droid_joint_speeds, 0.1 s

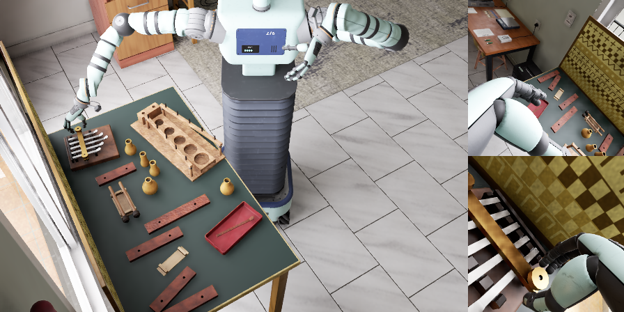R joints -31 83 -3 73 67 -31 67, 226 -762 68, -1 0 -100, 51 -86 -1, 38, tips 12 14 105, 18 64 105, 4 64 105. L joints 96 69 -43 108 -97 83 -98, 424 61 585, -16 -86 -49, -91 -7 40, 81, tips 13 10 103, 18 -89 104, 3 -89 105. Torso joints 299. Base. Camera 1551 -84 1535, -62 -1 -78, -1 100 -1

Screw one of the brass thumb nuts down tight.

[-0.06, -0.10, 0.09, -0.31, 2.20, 0.49, -3.30, 0.53, 0.000, 0.000, 0.000, 0.000, 0.000, 0.000, 0.000, 0.000, 0.000, 0.00, 0.00, 0.00, 0.01, 0.00, 0.00, 0.01, 0.00, 0.000, 0.000, 0.000, 0.000, 0.000, 0.000, 0.000, 0.000, 0.000, 0.000, 0.000, 0.000, 0.00]
